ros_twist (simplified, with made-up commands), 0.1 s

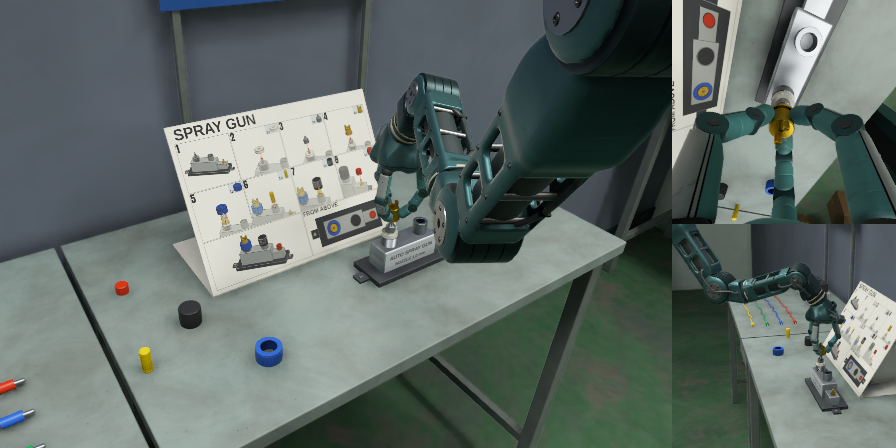R 456 -350 984, 0 0 -100, -91 42 0, 19, tips 0 -20 152, 14 8 152, -16 9 153. Base. Camera 0 394 1498, 52 -66 -54, -77 -64 4

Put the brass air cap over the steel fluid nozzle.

twist: {linear: {x: -0.004, y: -0.003, z: -0.019}, angular: {x: 0.00, y: 0.00, z: 0.00}}
gripper: {position: 0.004}
thumb: {thumb_x: 0.000, thumb_y: 0.000, thumb_z: 0.000}
index: {index_x: 0.000, index_y: 0.000, index_z: 0.000}
middle: {middle_x: 0.000, middle_y: 0.000, middle_z: 0.000}
cmd_vel: {linear: {x: 0.000, y: 0.000}, angular: {z: 0.00}}
